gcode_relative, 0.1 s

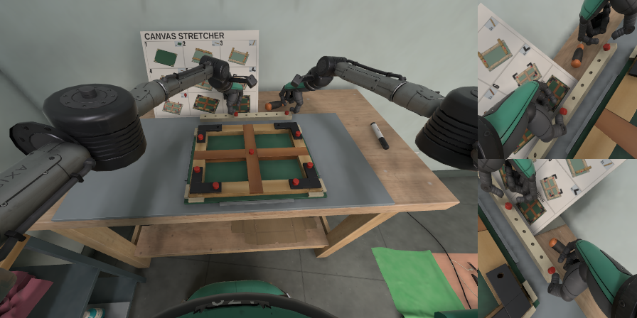R 702 -229 53, 0 1 -100, 90 43 0, 13, tips 17 27 106, 17 67 108, 6 43 74, -10 41 65, -21 39 59. L 702 -25 55, 0 0 -100, -90 43 0, 13, tips 17 -27 107, 17 -67 107, 7 -43 74, -10 -40 66, -22 -39 60. Base. Head -3 46. Camera 113 -5 465, 64 -4 -77, -5 -100 0

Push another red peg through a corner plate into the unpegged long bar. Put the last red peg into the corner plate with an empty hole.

T1 G91 G1 X0.0 Y0.0 Z0.0 A0.0 B0.0 C0.0 S13.4
